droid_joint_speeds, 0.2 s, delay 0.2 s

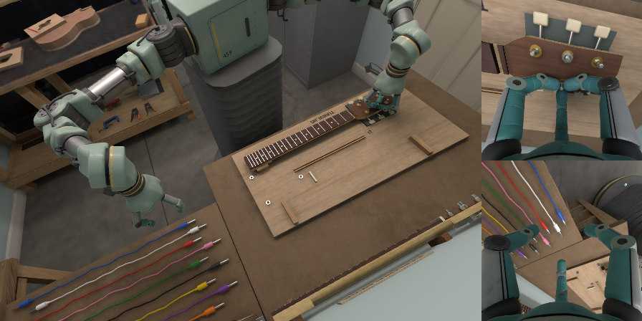R joints 93 77 -85 101 -129 120 52, 420 -483 164, 0 0 -100, -36 93 0, 80, tips 0 -48 147, 42 24 147, -42 24 147. L joints 78 55 -85 98 -128 105 130, 490 325 52, -3 -3 -100, -51 86 -1, 8, tips 0 12 132, 11 -6 133, -10 -6 132. Torso joints 392. Base. Camera 779 -344 739, -51 17 -84, 55 82 -16

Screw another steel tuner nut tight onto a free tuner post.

[0.00, 0.00, 0.00, 0.00, 0.00, 0.00, 0.00, 0.44, 0.000, 0.000, 0.000, 0.000, 0.000, 0.000, 0.000, 0.000, 0.000, 0.22, -0.04, -0.33, 0.05, 0.06, -0.12, -1.72, 1.00, 0.000, 0.000, 0.000, -0.011, 0.008, -0.007, 0.010, 0.005, -0.006, 0.000, 0.000, 0.000, 0.00]
